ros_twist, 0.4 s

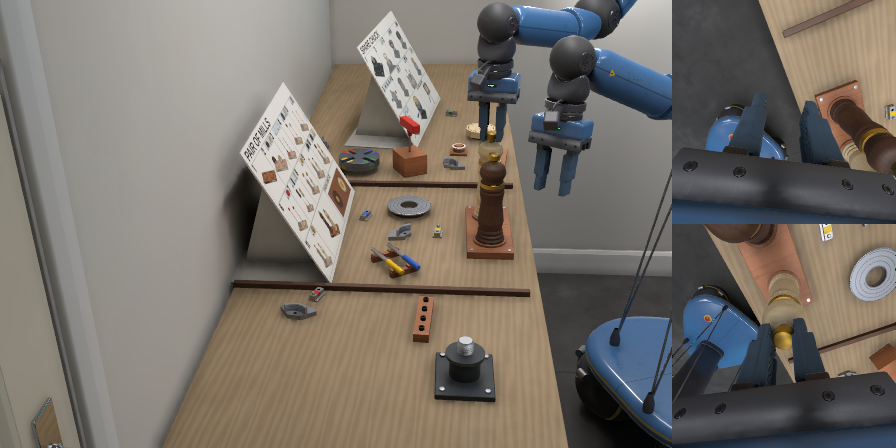R 645 44 1020, 0 0 -100, 82 -57 0, 21. L 636 284 1006, 13 9 -99, 60 -80 0, 36. Base. Camera 1323 1490 1614, -21 -87 -45, -97 25 -4

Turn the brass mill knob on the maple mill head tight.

right_twist: {linear: {x: 0.001, y: -0.002, z: 0.000}, angular: {x: 0.00, y: -0.01, z: -0.60}}
right_gripper: {position: 0.036}
left_twist: {linear: {x: 0.000, y: 0.000, z: 0.000}, angular: {x: 0.00, y: 0.00, z: 0.00}}
left_gripper: {position: 0.036}
cmd_vel: {linear: {x: 0.000, y: 0.000}, angular: {z: 0.000}}
